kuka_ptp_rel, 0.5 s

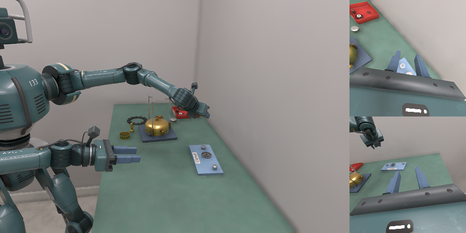R joints 89 25 -103 98 -3 -19 -85, 561 97 203, 58 79 -21, 81 -59 0, 40. L joints 103 41 -116 60 -126 92 103, 602 529 209, 9 81 -57, 99 -11 0, 38. Torso joints 408. Base. Camera 971 -365 590, -46 80 -38, 86 52 4

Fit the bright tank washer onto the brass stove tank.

L: PTP_REL {A1 -8.45, A2 -1.48, A3 -0.21, A4 -3.17, A5 -1.49, A6 -5.37, A7 5.36}
